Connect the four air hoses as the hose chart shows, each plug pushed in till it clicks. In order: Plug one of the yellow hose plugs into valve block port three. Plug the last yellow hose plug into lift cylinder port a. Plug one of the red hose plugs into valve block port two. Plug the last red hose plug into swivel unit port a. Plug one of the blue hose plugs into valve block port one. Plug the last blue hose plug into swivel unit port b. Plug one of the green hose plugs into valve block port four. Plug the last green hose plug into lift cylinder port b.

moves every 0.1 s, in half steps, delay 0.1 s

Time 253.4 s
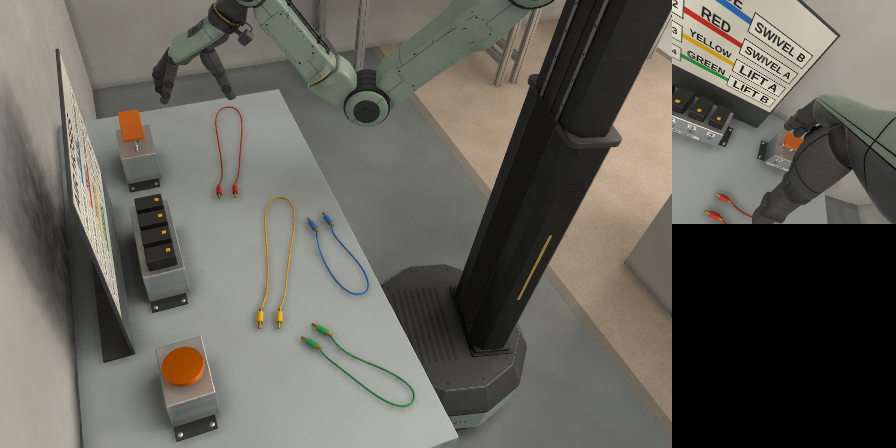C547 R432681507500600500401500486115t519487648i527625649m505626650r484626645e523683514

hold
Rm500498500
Ri497500500m500477498r500488501
Ri495500500m501448482r500451492
Ri493500499m502435455r502430465
Rm502453449r503439438
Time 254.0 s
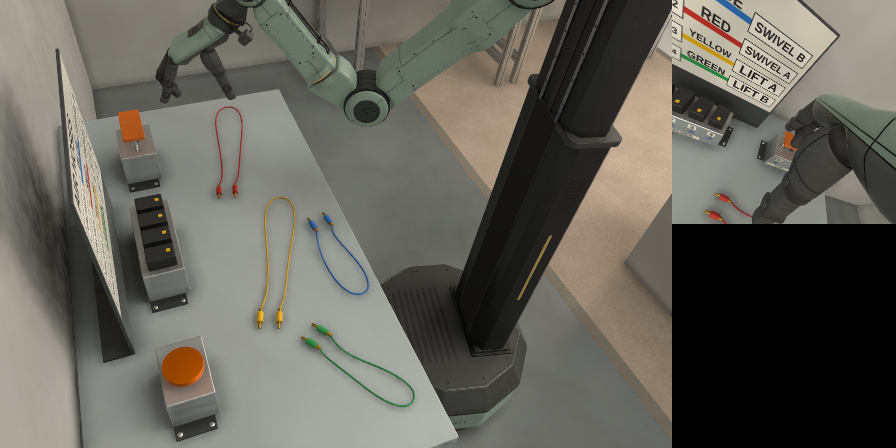C547 R432681507500600500401500486099t519487648i524624649m506586640r483593643e523683514

Rm502479464r504471444
hold
Rm501498492
Rm500500494
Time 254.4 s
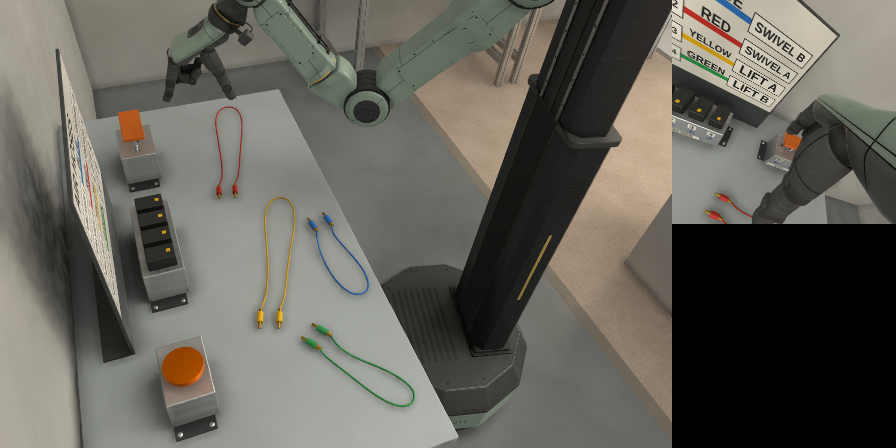C547 R432681507500600500401500486080t520487647i520621650m508552595r487548581e523683514

B500500503
B502500510
B503500519
B504500529
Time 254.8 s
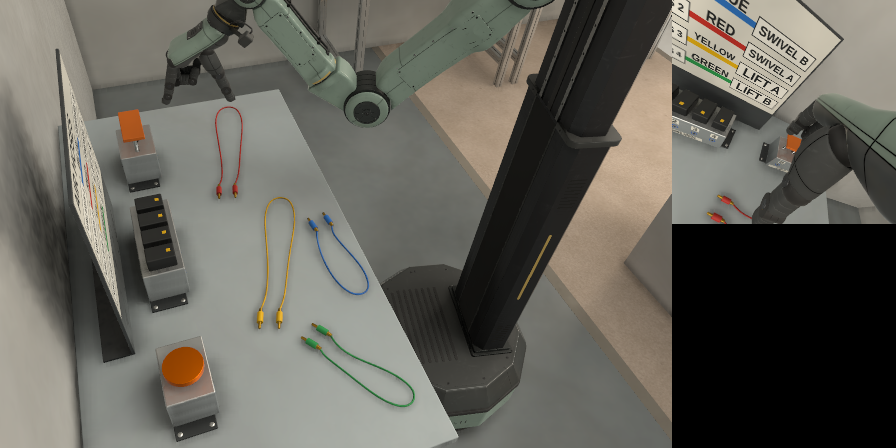C547 R432680503500600500401500484080t520487647i520621650m508553590r487548580e523683513

R500500496 B506500538
R500500496 B508500545
B508500551
B509500557
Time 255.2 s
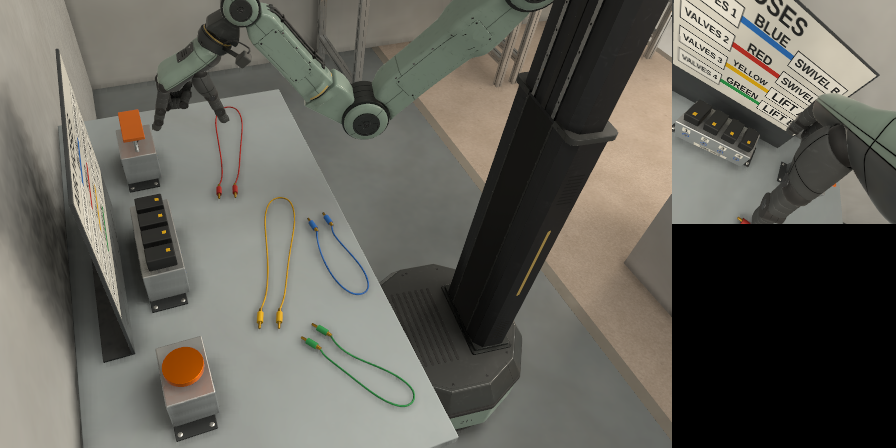C547 R431681481500600500404500472080t520487647i520621650m508553590r487548580e521683503

B510501561
R501500498 B510501563
B510501563
B510501562
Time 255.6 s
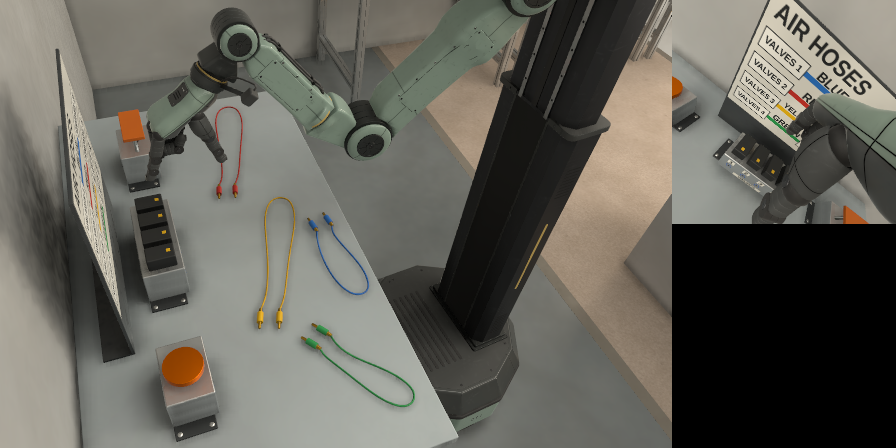C547 R437681446500600500411500454080t520487647i520621650m508553590r487548580e521683485

B510501560
R502498501 B509501557
B508501552
B507500545
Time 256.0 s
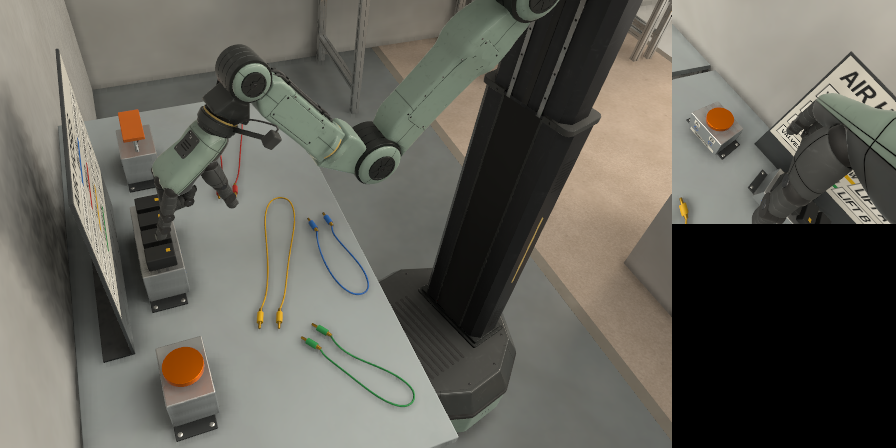C547 R448681415500600500421500439080t520487647i520621650m508553590r487548580e523683468

B506500538
R499500502 B505500531
R498500504 B504500522
B502500512
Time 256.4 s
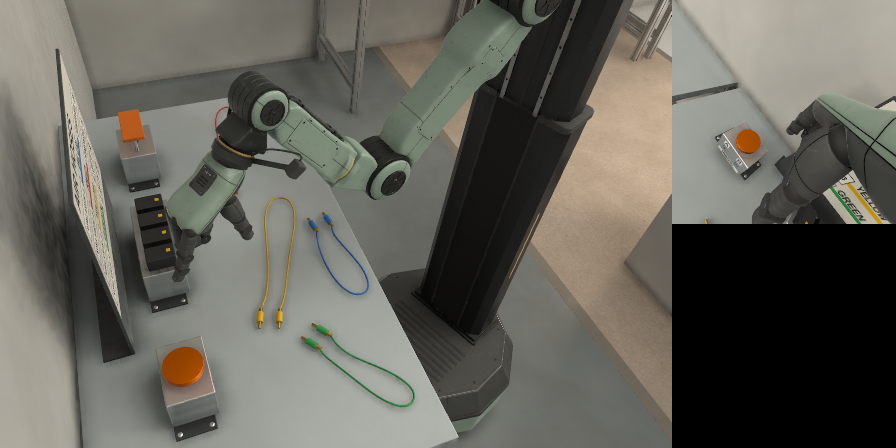C547 R457681397500600500428500431080t520487647i520621650m508553590r487548580e527683457

R498500504
hold
hold
hold
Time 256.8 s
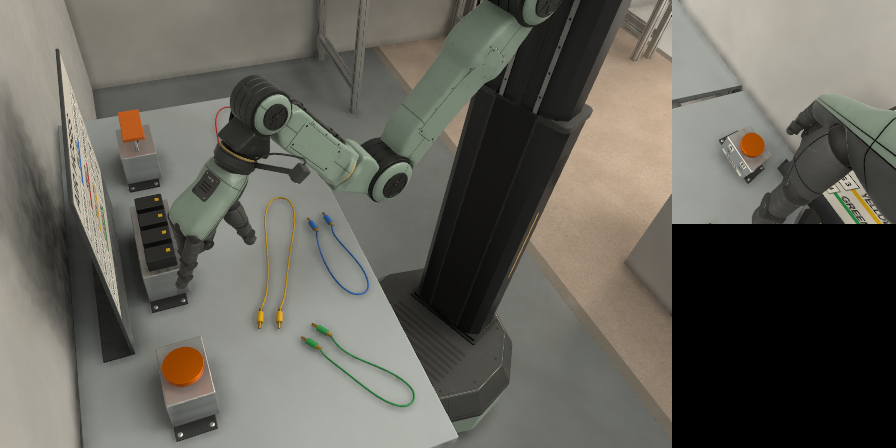C547 R458681396500600500429500430080t520487647i520621650m508553590r487548580e528683456

hold
hold
R500508500e500508500
R500524500e500524500
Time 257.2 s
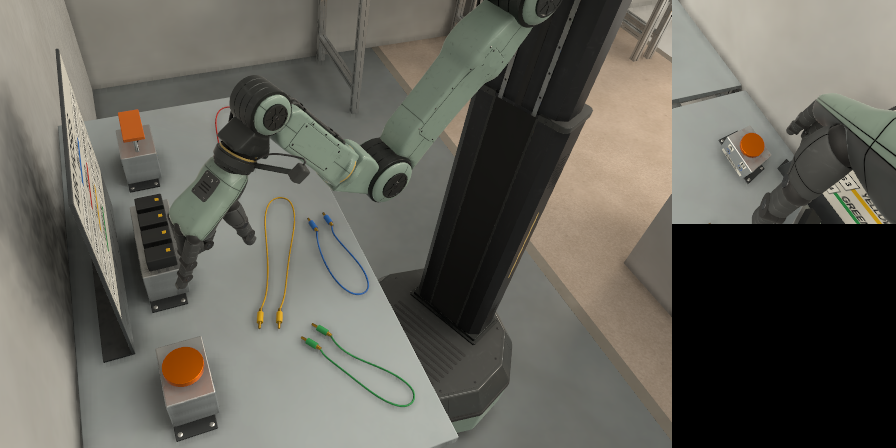C547 R458681396500600500429500430080t520487647i520621650m508553590r487548580e527683456

R500540500e502538501
R500548500e504544502
R500548500e504544502
R500542500e502542501
